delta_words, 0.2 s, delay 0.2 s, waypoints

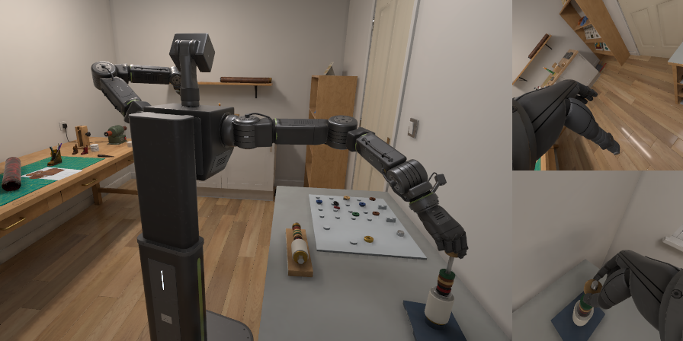R 476 389 596, 42 90 7, 15 0 -99, 17, tips 13 17 105, 13 56 106, 6 37 57, -8 35 51, -18 34 46. L -322 193 1498, 0 100 0, -38 0 -92, 81, tips 13 10 103, 18 -89 104, 3 -89 105, -11 -90 102, -24 -88 86. Base. Camera 626, 1 31 95, 100 -2 0

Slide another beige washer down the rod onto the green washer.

R down 41 tipright 1 close 14t500506499i500493498m500500500r500500500l501500499 L right 0 tipaway 0 B500500500
